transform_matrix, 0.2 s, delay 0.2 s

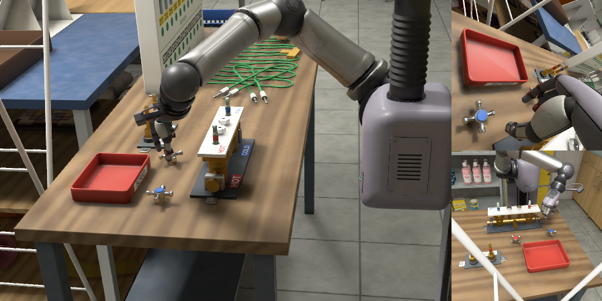R 521 -4 912, 0 0 -100, 59 -81 0, 23, tips 13 15 104, 13 64 105, 5 37 62, -8 33 55. Base. Camera 168 1147 1495, 17 -88 -44, -99 -16 -6
matrix: 0.808 0.590 0.002 0.521 0.590 -0.808 0.002 -0.004 0.002 -0.001 -1.000 0.912; gripper: 0.023; thumb: 0.013 0.015 0.104; index: 0.013 0.064 0.105; middle: 0.005 0.037 0.062; ring: -0.008 0.033 0.055
base: 0.000 0.000 0.000

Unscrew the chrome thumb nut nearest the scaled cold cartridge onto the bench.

matrix: 0.988 -0.157 -0.004 0.462 -0.157 -0.988 -0.002 -0.105 -0.003 0.003 -1.000 0.952; thumb: 0.012 0.015 0.104
